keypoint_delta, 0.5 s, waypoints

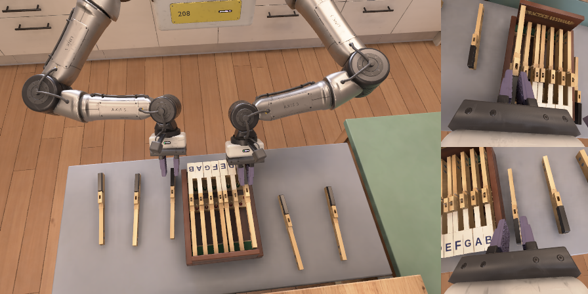R -116 797 345, 5 68 -73, -100 1 -6, 23. L 91 772 312, 8 68 -73, -99 0 -11, 12. Camera 871, 3 88 47, 100 -3 0

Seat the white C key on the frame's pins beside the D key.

R500505498 L500504501513501502489501499
